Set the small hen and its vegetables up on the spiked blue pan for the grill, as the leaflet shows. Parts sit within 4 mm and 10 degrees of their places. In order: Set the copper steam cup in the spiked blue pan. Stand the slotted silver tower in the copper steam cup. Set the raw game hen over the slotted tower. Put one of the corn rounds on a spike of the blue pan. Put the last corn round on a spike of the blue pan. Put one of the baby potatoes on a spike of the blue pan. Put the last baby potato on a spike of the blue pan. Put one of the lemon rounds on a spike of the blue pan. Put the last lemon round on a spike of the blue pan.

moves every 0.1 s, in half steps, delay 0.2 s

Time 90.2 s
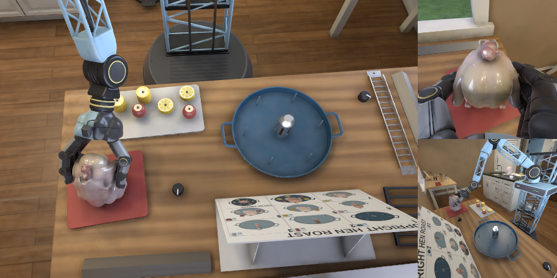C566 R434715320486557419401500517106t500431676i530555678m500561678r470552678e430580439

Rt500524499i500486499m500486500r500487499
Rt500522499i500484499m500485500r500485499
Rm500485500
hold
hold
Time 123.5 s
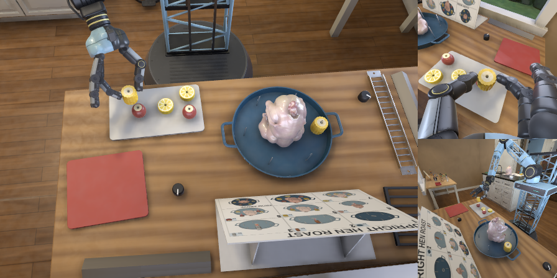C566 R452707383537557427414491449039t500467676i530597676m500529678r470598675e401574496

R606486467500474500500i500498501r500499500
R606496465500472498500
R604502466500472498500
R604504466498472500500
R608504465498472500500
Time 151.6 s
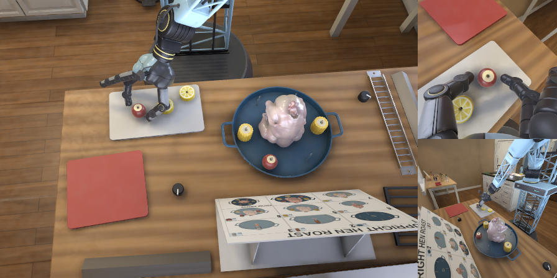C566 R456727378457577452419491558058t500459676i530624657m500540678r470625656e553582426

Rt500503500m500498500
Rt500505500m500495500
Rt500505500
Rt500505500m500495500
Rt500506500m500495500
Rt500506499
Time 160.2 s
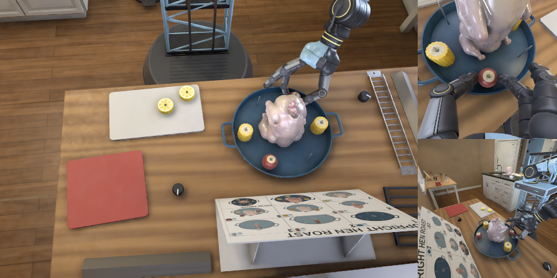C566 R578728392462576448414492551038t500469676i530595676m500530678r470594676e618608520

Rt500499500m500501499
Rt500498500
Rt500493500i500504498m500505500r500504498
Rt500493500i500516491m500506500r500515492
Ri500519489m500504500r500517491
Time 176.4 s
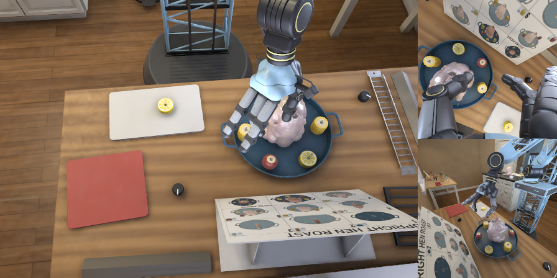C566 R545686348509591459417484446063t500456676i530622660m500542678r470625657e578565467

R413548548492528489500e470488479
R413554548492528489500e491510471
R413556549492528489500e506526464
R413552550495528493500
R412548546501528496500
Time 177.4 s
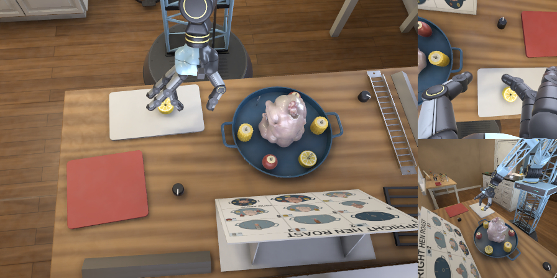C566 R496710373496587451400494496063t500456676i530622660m500542678r470625657e567566451

R420542540510528498500
R442540530508520499500
R469536518
R487526508
hold
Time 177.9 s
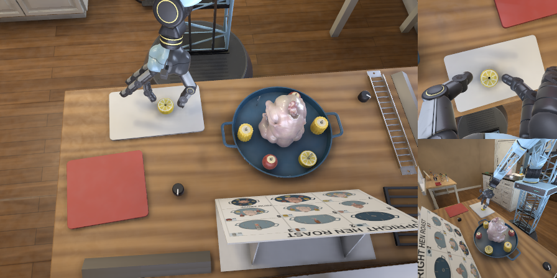C566 R476721383489591459402496518063t500456676i530622660m500542678r470625657e560574437

hold
hold
hold
hold
hold
R498502500
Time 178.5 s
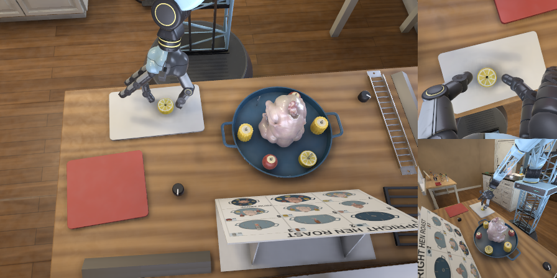C566 R476723383488591459402495518063t500456676i530622660m500542678r470625657e561578434

R498508500
R500512500
R500512500
R500510500
R498512502
R498512502
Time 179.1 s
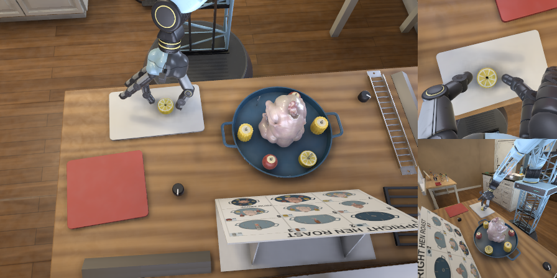C566 R476725383488591459402495518063t500456676i530622660m500542678r470625657e561580433

R500510500
R500510500
hold
hold
hold
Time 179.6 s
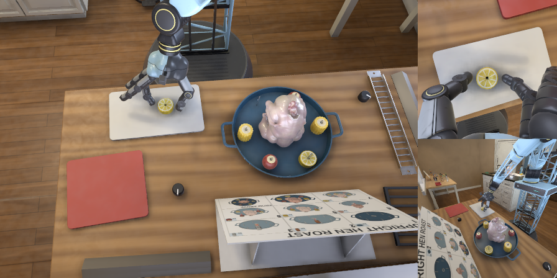C566 R475728384488591459402495518063t500456676i530622660m500542678r470625657e562583431

Rt500502500i500503497m500499500
Rt500505500m500495500
hold
Rt500505500m500495500
Rt500505500m500495500
Rt500505500m500495500
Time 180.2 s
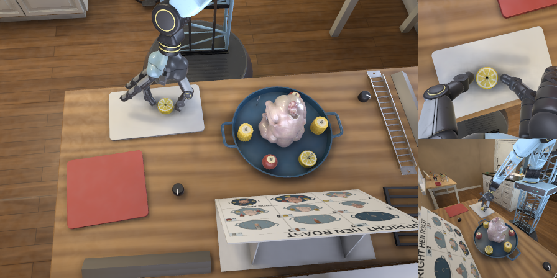C566 R475729384488591459402495518055t500459676i530621660m500538678r470625657e562584431

Rt500505500m500495500
Rt500505500m500495500
Rt500502500m500497500
Rt500504499i500501499m500493498r500497502
Rt500507498i500497503m500488497r500493506
Ri500493505r500493506
Rt500508498i500492506m500487497r500492506
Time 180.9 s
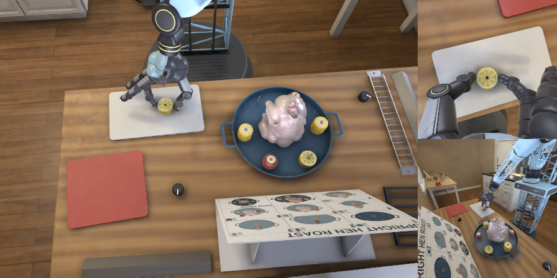C566 R475729384488591459402495518045t500464676i530620661m500533678r470623659e562584431

Ri500492506r500492506
Ri500492505r500492506
Ri500493504r500492505
Ri500497502r500492505
R500496500i500494503r500492505
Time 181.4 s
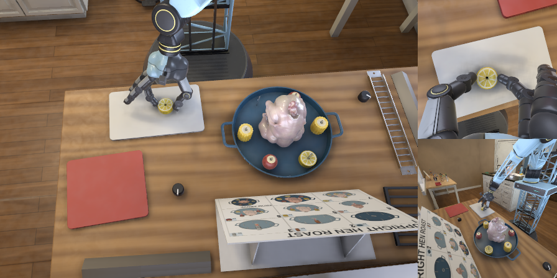C566 R475729384488591459402495518043t500465676i530608670m500532678r470611668e562584431

R500476500r500492505
R508454501500498500500i500496502
R541452501500488500500i500496502
R578464503500474500500i500496502r500499500
R604476502500466500500e543470564
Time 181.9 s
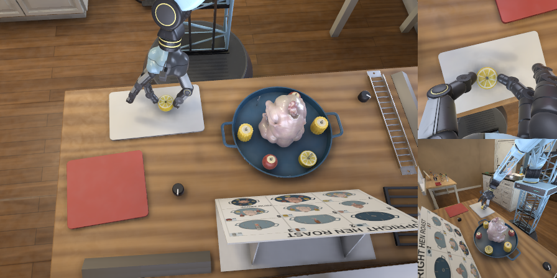C566 R477722384489591459401495516043t500465676i530601673m500532678r470600675e561578434

R612480501500464500500e546478565
R615482498500462500500i500497501r500497501
R615484496500460500500
R613482499500458498500
R614480501500458498500i500499500r500497501
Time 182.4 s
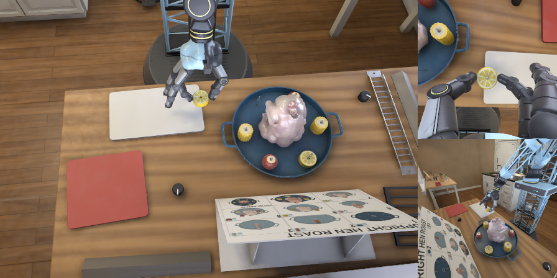C566 R506716384502591458401495484043t500465676i530596676m500532678r470598675e570569451

R612476503500464498500e516468560
R611472507500470500500e513470563
R608476512500472500500e508472559
R596488514500472498500e508482545
R561512510500482498500e517508513
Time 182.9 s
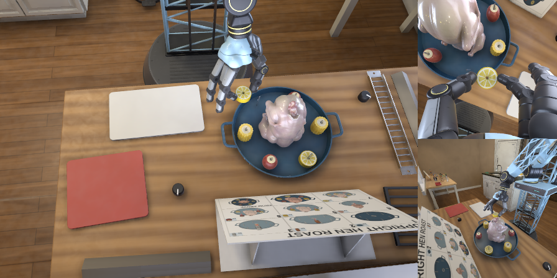C566 R537710385516591460412494452043t500465676i530594676m500532678r470594676e575561468

R523530504e522526488
R502524500e516522485
Re505510493
R498500500
hold
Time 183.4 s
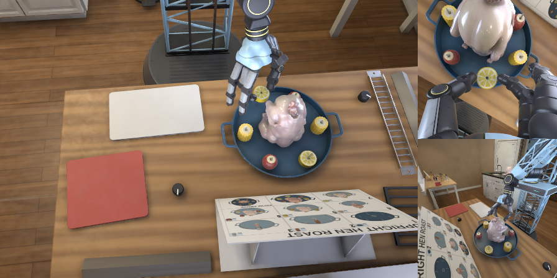C566 R548713387520590462418495443043t500465676i530594676m500532678r470594676e579563472

hold
hold
hold
R498502502
R499504504
R500506502
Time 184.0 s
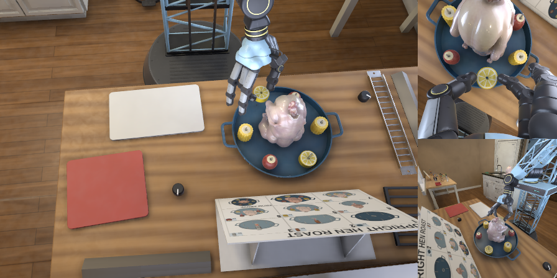C566 R547714387520590462418495443043t500465676i530594676m500532678r470594676e579563471

R500510500
R500512500
R498512500
R498510500
R500510500
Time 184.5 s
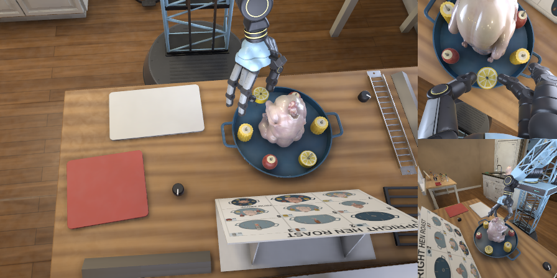C566 R547716387520590462418495443043t500465676i530594676m500532678r470594676e581565470

R500510500
R500506500
hold
hold
R498520500
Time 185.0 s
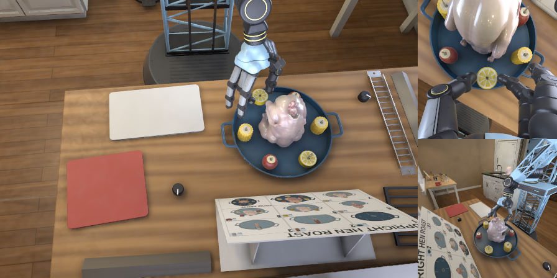C566 R547718387520590462418495443043t500465676i530594676m500532678r470594676e582567469

R500540500
R500546500
R500540502
R498530502
R500522500
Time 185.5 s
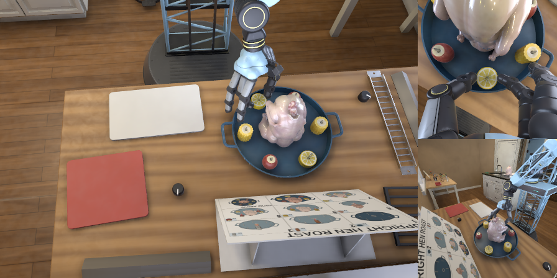C566 R547726387520590462418495443043t500465676i530594676m500532678r470594676e586574465

R500512500
hold
hold
hold
R500500500
hold
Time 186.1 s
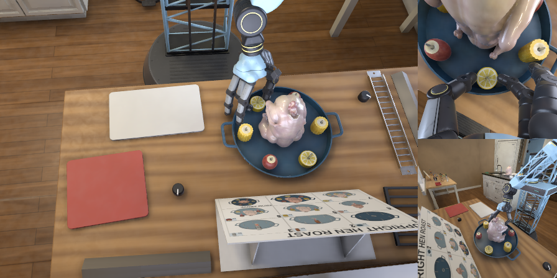C566 R547730387520590462418495443043t500466675i530594676m500532678r470594676e588579463

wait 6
Rt500505499m500492498
Rt500501500m500498500
Rt500499500m500501500
hold
Rt500499500
Rt500499500m500501500
Rt500496500m500503500
Rt500493500i500511494m500507500r500511494
Rt500492500i500520489r500520489
Rt500492500i500520489m500504500r500520489
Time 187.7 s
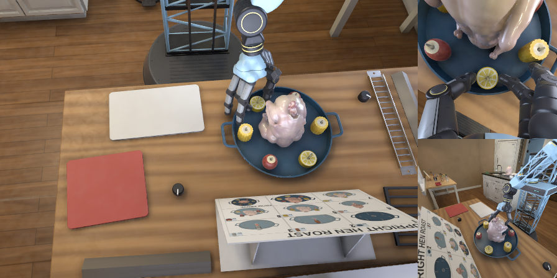C566 R547730387520590462418495443048t500463676i530594676m500535678r470594676e588579463

Rt500494500i500515490m500501500r500515490
Ri500512491r500512491
Ri500509493r500509493
Rt500498501i500506495r500506495
Rt500499501r500502498
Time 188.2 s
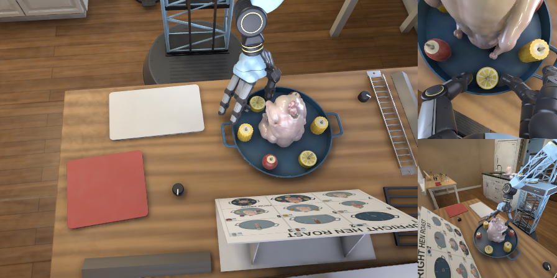C566 R547730387520590462418495443062t500455675i530618662m500540678r470618663e588579463

Rt500500501i500501499r500501499
Ri500504497r500503497
R500496500t500501500r500504496
R500478500t500501500i500502498
R498456500t500502500
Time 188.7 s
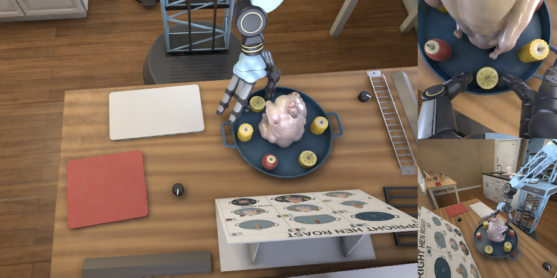C566 R547730387521590462418495443062t500455676i530623659m500540678r470622659e588579463

R498430500t500503500r500504496
R496412503
R493406515e435404560
R489410528e432410566
R484418537e429416569
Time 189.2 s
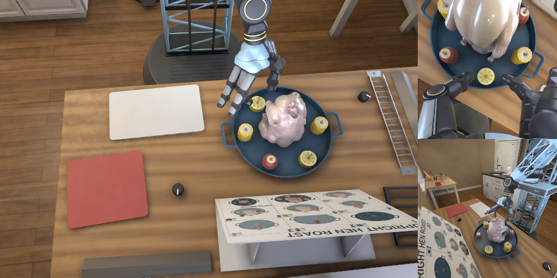C566 R547716388520590462418495444060t500457676i530625657m500540678r470622660e579564470

R481428542e424422568
R484444537e435440556
R490462526e450458541
R496482513e473478521
R499494504e491494508
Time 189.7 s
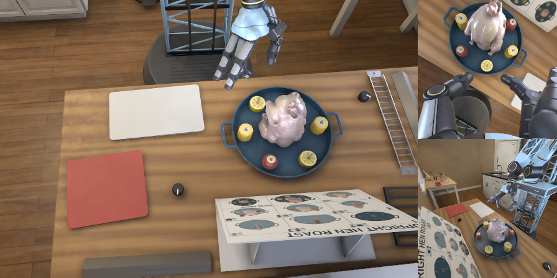C566 R543695397521590462418495444059t500457676i530625657m500540678r470622660e561542488

hold
hold
hold
hold
hold
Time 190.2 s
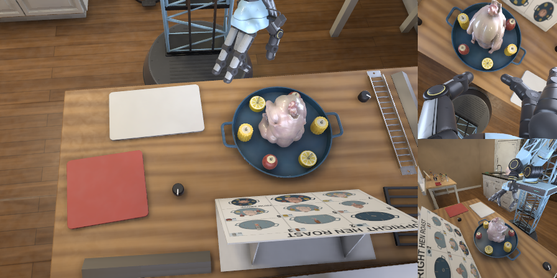C566 R542693399520590462418495443059t500457676i530625657m500540678r470622660e557540491

hold
hold
hold
hold
hold
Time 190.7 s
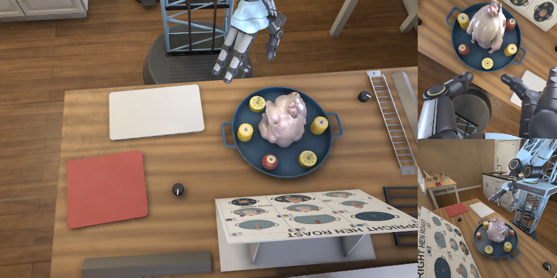C566 R542693399520590462418495443059t500457676i530625657m500540678r470622660e557540491

hold
